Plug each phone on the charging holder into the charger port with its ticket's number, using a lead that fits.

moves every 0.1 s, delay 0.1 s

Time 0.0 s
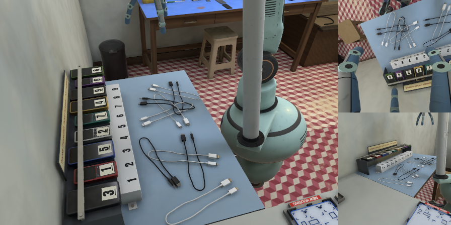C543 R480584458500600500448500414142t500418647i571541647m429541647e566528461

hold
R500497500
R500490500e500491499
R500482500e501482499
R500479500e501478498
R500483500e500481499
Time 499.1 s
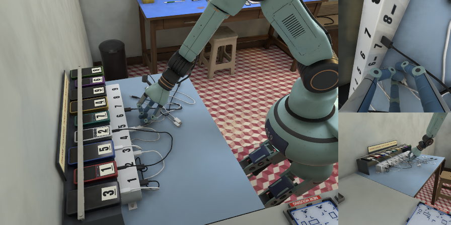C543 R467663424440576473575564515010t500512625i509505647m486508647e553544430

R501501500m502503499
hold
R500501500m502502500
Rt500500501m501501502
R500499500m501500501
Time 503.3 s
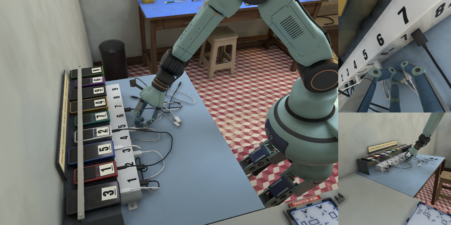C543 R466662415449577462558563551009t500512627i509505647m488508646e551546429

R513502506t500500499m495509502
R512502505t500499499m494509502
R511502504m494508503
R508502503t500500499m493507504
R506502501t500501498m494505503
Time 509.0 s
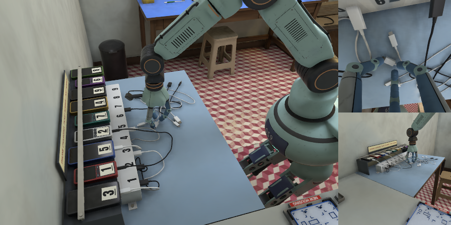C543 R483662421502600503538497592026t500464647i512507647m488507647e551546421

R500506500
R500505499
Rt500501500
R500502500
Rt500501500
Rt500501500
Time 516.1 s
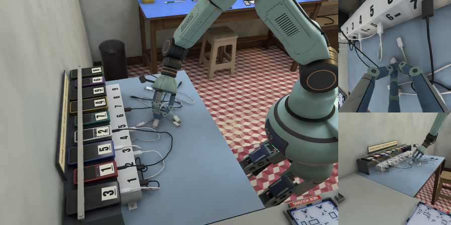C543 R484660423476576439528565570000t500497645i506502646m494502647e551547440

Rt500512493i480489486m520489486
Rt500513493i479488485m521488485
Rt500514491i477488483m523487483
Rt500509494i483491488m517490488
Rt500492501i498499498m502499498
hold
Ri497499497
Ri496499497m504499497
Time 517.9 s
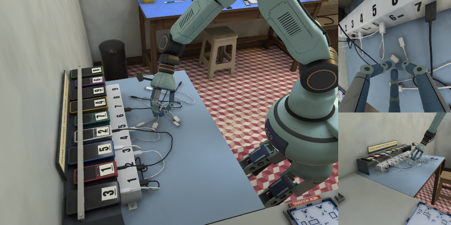C543 R484656422483583446528556578018t500481647i514507645m486508646e554544437

R495500493529496489500
R496507493530497491500
R497514493528498494500
R498517494524499497500
R499512497514499499500
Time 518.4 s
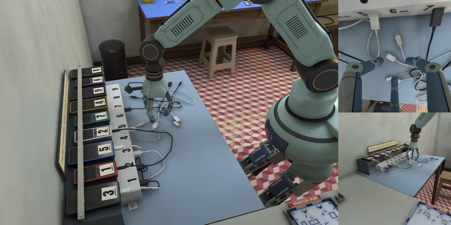C543 R482657420501600493528506596056t500464647i531518646m469518647e552545423

hold
R500501501501500500500
hold
hold
Ri494496501m507496500
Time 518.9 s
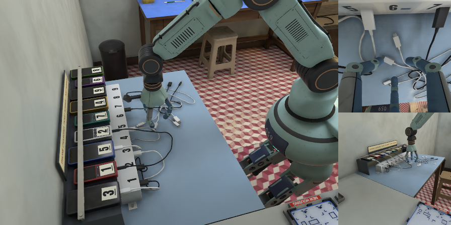C543 R482660420502600506527493596056t500464647i531518646m469518647e551547420

Ri496497502m505498502
Ri496497502m505498502
Ri496497501m505497501
Ri495497501m505497501
Ri494497500m506496500
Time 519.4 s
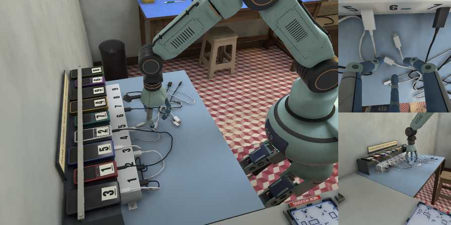C543 R482660420502600506527494596048t500464647i526515648m475515648e551547420

Ri494497500m507496500
Ri493496499m507496499
Ri493496499m508495498
Ri493496498
Ri495497499
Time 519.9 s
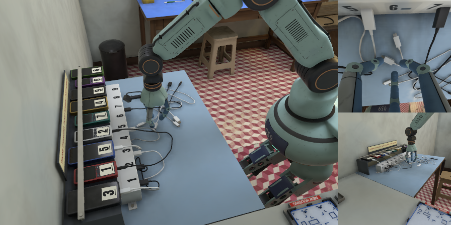C543 R482660420502600506527494596034t500464647i517510648m484509648e551547420

Rm502499499
R501500501
R503500506498501500500
R505501510497502501500
R504503507498502501500
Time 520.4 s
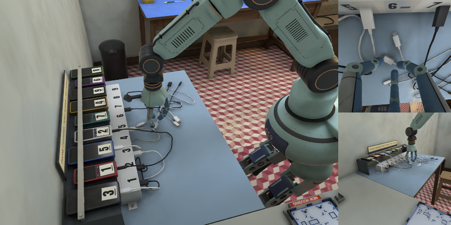C543 R482660421502600505528495596027t500464647i512507647m488507646e551546421

R501504500
R499504495
R498504494
R498504495
R498505496
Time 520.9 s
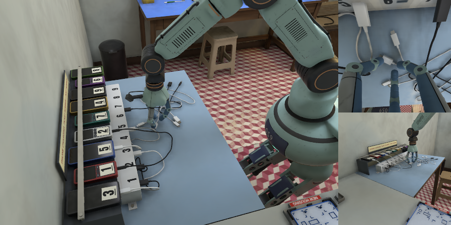C543 R483662421501600503529497596027t500464647i512507647m488507646e551546421

R499506497
R499506498
R500504499t500501500
hold
Rt500501500
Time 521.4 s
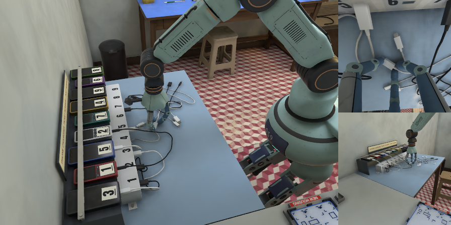C543 R482664419501600503529497596027t500464646i512507647m488507646e549548420

hold
Ri494496499m506497500
hold
Ri494497498m506497499
Rt500499500i493496497m505497498
Ri491495496m507496496
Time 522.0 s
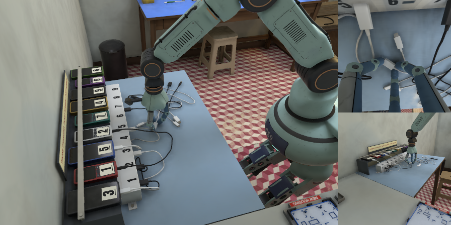C543 R482664419501600503529497596021t500465646i509505647m492505647e550548420

Rm509495494
Rt500501501i490496495m510495494
Rt500502501i489496494m511496494
Rt500504501i488497494
hold
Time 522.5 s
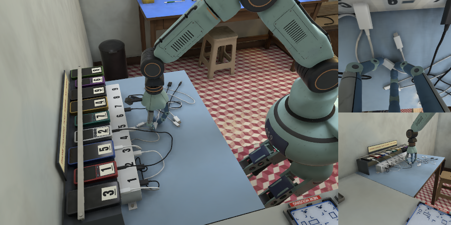C543 R482664419501600503529497596020t500464647i508503647m492503646e550548420

hold
hold
R500499501496500501500
R501497503491500503500
R502495504486500504500t500500498i497499498m503499499
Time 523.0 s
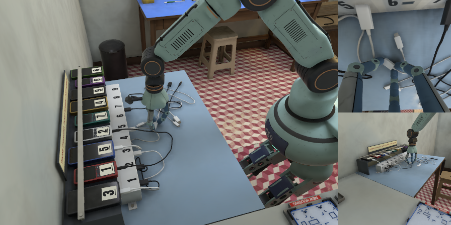C543 R482664419500600498529502596019t500465648i507503646m492503646e550547421

R502494504483500505500t500498497i495500497m506500498
R501494505483500506500t500496497i494500496m508501497
R501496505483500506500t500498500i491500496m510501496
R501497504482500506500t500500501i488500494m512500495
R501498504482501506500i488501495m512500495
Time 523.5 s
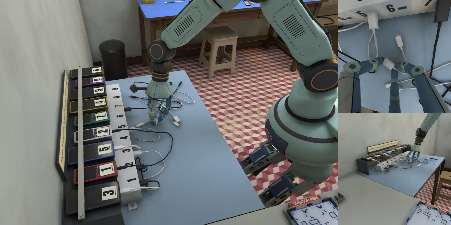C543 R483661421491594468527533590020t500463645i508504646m493504646e553544429

R501499503482501506500
R500499503482500506500
R500499503484500505500
R501500502487500504500
R501500501492500503500
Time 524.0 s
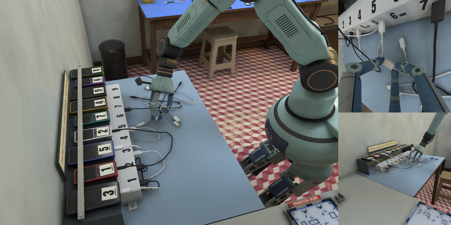C543 R483660421482579441523562575020t500464646i508505646m493505646e551547438

R500500501497500501500
hold
hold
Rt500509501i496497499m502497499
Rt500505503i494495498m503496498
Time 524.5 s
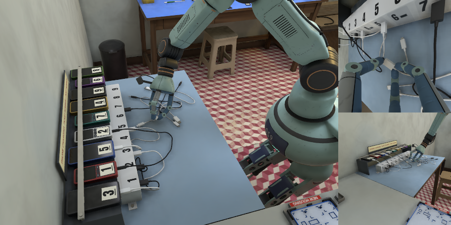C543 R483660422481575437522566572020t500464646i508505646m493505646e550548440

Rt500505503i493495497m505495497
Rt500508501i490495495m507496496
Rt500509500i489497494m509498495
Rt500511499i489499495m511500495
Rt500512498i489502495m513502494
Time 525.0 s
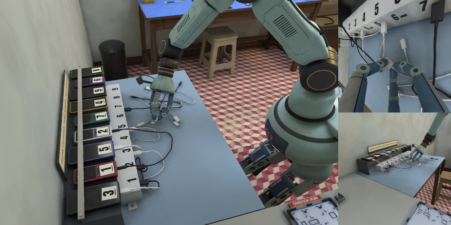C543 R483660422481575437522566572011t500475649i507502646m492501646e550548440

hold
hold
hold
hold
Rt500505499i498497498m503498499
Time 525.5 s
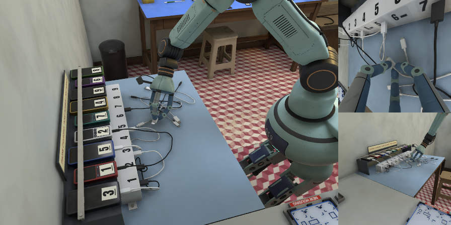C543 R483660422481575437522566572007t500484648i507506647m492505647e550548440

Rt500509497i496494496m505496497
Rt500512496i495493496m507494496
Rt500513495i493491494m509492494
Rt500512495i492491494
Ri491493494m509493494
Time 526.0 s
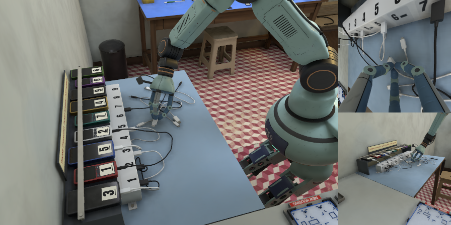C543 R483660422481575437522566572003t500490647i509504647m493504647e550548440

Rt500509495
hold
hold
R496492507497508503500
R492484515494518506500
R490484521492525507500
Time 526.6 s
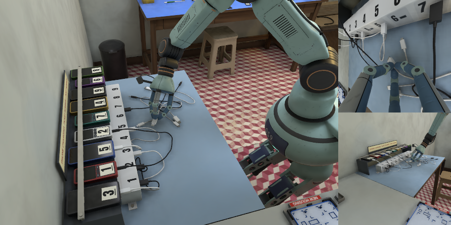C543 R482658422477574437524567570003t500490647i509504647m492504647e550548440

R487489524491529507500
R485495526492531506500
R483499527492532505500
R480504529493532505500
R477510529495531504500
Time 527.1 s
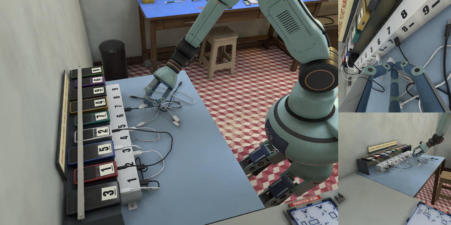C543 R473653436438560449545580539003t500490647i509504647m492504647e555544443

R474516524496527503500
R475519517497521502500
R484512509499512502500
R494504503
hold
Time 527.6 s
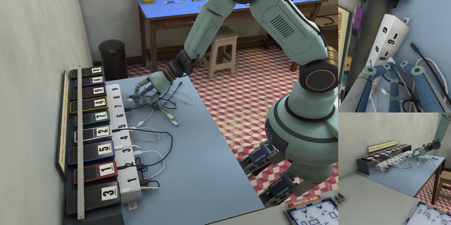C543 R460659447419553476552585512003t500490647i509504647m492504647e549550443

hold
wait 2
R499499499
hold
R499499499
hold
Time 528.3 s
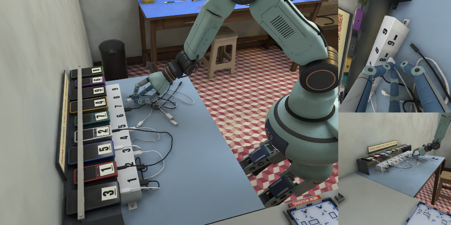C543 R460659447418553476551585512003t500490647i509504647m492504647e548550443

hold
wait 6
R501501501
hold
hold
hold
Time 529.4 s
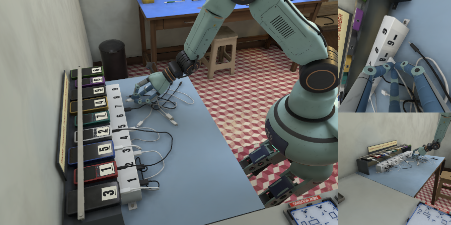C543 R460659447418553476551585512003t500490647i509504647m492504647e548550443

R496500498502500501500t500497500i494499498m504498498
R492501497503500502500t500496500i491498496m506498496
R494501498t500496500i488497495m508497495
R497500500i486497493m510497494
Rt500501500i485497492m513497493
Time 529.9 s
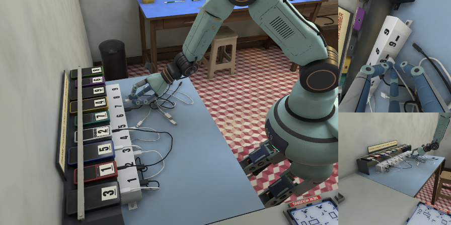C543 R458660447418552477550585514005t500486647i507503646m492503646e547551442

Rt500504500i485497491m516497492
hold
hold
Rt500504498i498500498m506500498
Rt500505498i496499497m508499497
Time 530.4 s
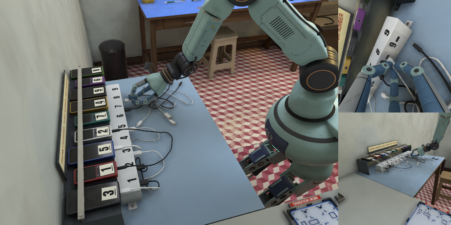C543 R458659447417552478550586514004t500487647i507504646m492504646e547551442

R500500500501500500500t500506497i495498496m510498496
R500500500503500501500i491496495m512496494
R499501499505500501500i488495494m513495493
R499501499504500501500t500503498i485493493m514493492
R498500499
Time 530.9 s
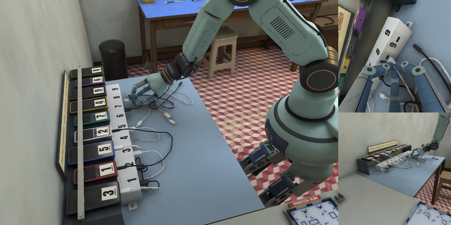C543 R458660447417552480549585517003t500489646i509505646m493505646e547551441

R497500500
R497500500
hold
R499500499
hold
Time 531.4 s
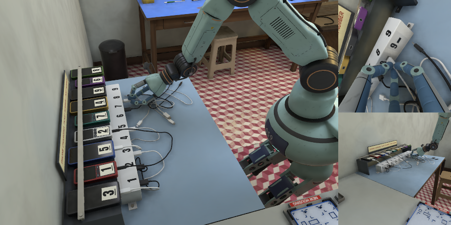C543 R457660447417552480549585519003t500488646i508503647m493503647e547551441

Rt500500501i497500498m503500498
Rt500501501i495499497m505499497
Ri493499495m507499495
Rt500502500i490498493m509497493
Ri488496492m512496492
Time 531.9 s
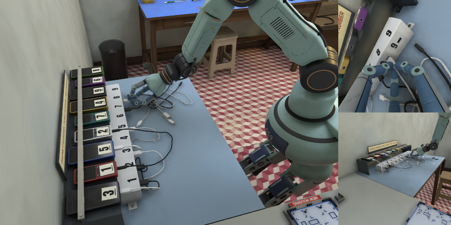C543 R457660446417552480548585519004t500488647i508505647m492504647e547551441

Rt500499500i485493490m515493490
Rt500497500i482491487m519491486
Rt500495500m520491486
Rt500496500i482493488
hold
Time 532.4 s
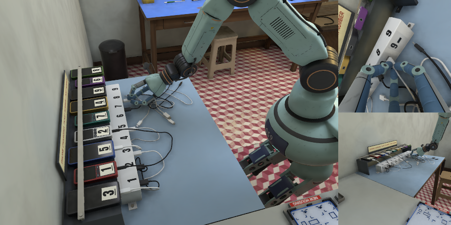C543 R457660446417552480548585519005t500485647i508503645m492502645e547551441

Rt500501500i481495488m519494487
hold
hold
hold
hold
R498499500
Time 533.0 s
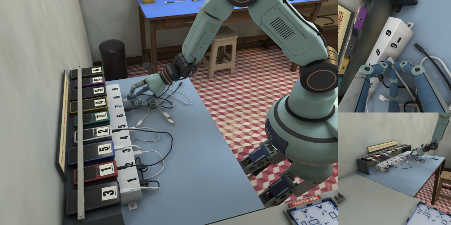C543 R457660446417552480549585519006t500484647i508502645m493502645e547551441

R496498499
R494498499
R494499499
R495499499t500503500
Rt500505500
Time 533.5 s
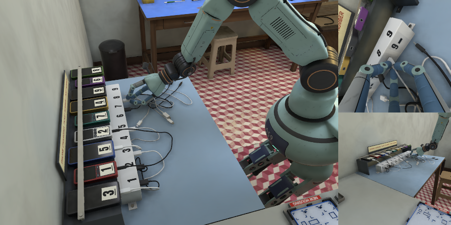C543 R456659446417552480549585519006t500484647i508503645m492502645e547551441

Rt500507499
Rt500508498
Rm519492487
Rt500507497i482492488
hold
R496501500
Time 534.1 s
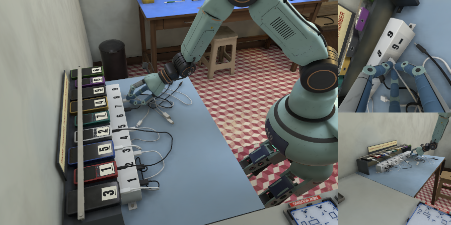C543 R456659446417552480549585519004t500487648i508504645m492504645e547551441

R495502499
R494501499
R493500499
R492500499
R492499498
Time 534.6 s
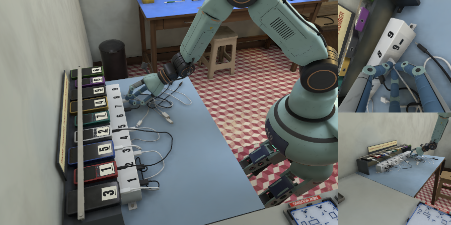C543 R455659446417552480549585519004t500488648i508505645m492505645e547552440

R492499498
hold
R492500499
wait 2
R494501499
R496501499
R498501500
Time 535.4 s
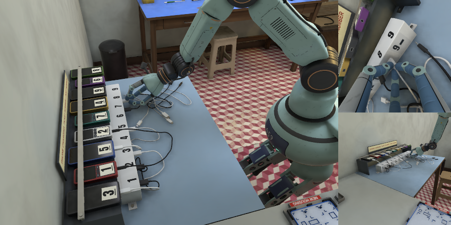C543 R454659446417552480549585519004t500489647i508506645m492506645e547552440

R499502500
R501502500
R503502501
hold
hold
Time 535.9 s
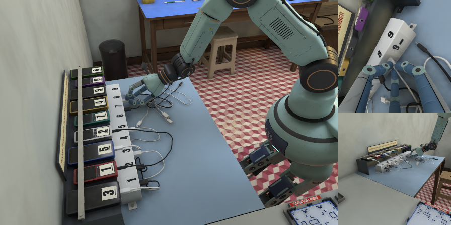C543 R455659446417551480548586519004t500487648i508504645m493504645e546552441

Rt500499499
Rt500499498
R502501500
Rt500502497
Rt500497499i501504499m500503499
Rt500494500i513511502m486511502
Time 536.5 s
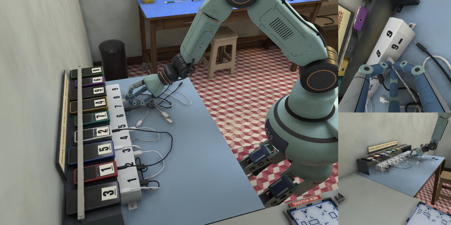C543 R455660446417552480548585519005t500484647i508502645m493502645e546552441

Ri515513502m484513502
Ri512509502m487509502
Rt500500501i503502501m496503501
Rt500501500i498498500m500500501
R501500500m501499501
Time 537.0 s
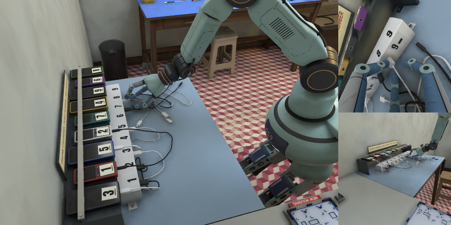C543 R455660446417552480548585519032t500478647i521513647m479513646e547552441

R502499501m501499501
R503498501m502499500
R505494501
R507489502m501499499
R511482503
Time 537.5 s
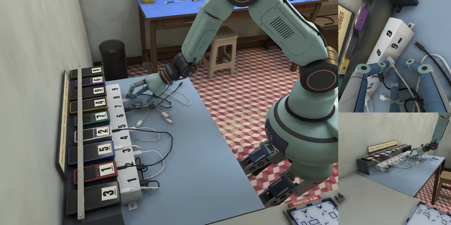C543 R457659446417552480549585519027t500479647i518511646m481511647e548551441

R514477504
R516473505
R516472505
R515473504
R513477503
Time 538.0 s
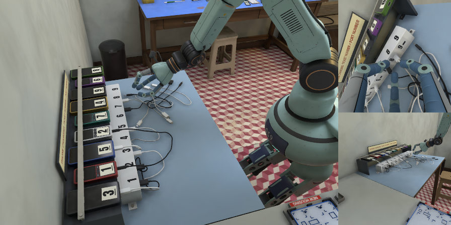C543 R464646449417552480548585519026t500479647i518511646m482511646e558541440

R508487502
hold
R499500500
hold
hold
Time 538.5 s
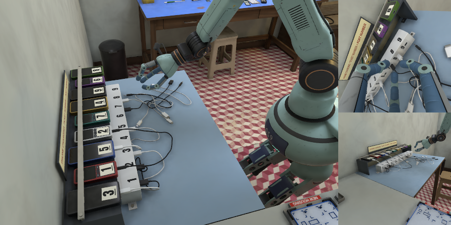C543 R468640450417552480549585519026t500479647i518511646m482511646e563536438

hold
R507497501493495495500t500488500i510506500m490506500
R515495502486490489500t500485500i513507500m487508500
R521498503485487481500
R523503502488485475500
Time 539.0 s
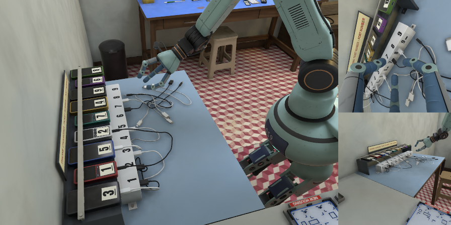C543 R472639450425557466556581513048t500467647i527516647m473516647e565536441

R522506502495485470500m498501500
R521508502501487467500
R520510501508489467500
R518512500514491469500
R516512499519493471500
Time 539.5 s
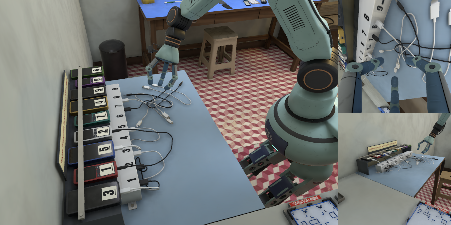C543 R485644450476586456587539530056t500464647i531518647m469518647e562538444

R515514498522494472500
R514517498525495475500
R513519498526496478500
R512520497526496481500
R510520497522496486500
